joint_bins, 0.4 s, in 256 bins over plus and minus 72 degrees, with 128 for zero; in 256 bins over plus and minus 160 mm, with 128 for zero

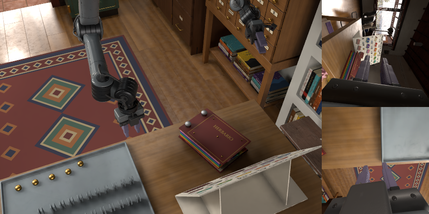R joints -24 -9 35 112 -67 -83 55, 219 -336 106, 0 0 -100, -40 -92 0, 34. L joints 12 62 -73 89 33 33 -42, 430 260 225, 68 -73 -8, -2 -13 99, 29. Torso joints 685. Base. Camera 801 -876 1081, -43 53 -73, 79 62 -2

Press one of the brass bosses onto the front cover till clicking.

149 120 183 118 100 126 97 92 128 128 128 128 128 128 128 77 128 128 128 128
